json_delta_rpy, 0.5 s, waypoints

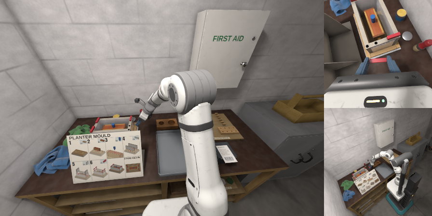R 577 255 188, 14 53 -83, 97 -26 0, 51. Base. Head -5 36. Camera 11 142 704, 81 -7 -59, -9 -100 0

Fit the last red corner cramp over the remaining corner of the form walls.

{"arm": {"position": {"x": -3.2, "y": 68.3, "z": 0.5}, "rotation": {"roll": -0.1, "pitch": 0.1, "yaw": 15.1}, "grip": 0.38}}
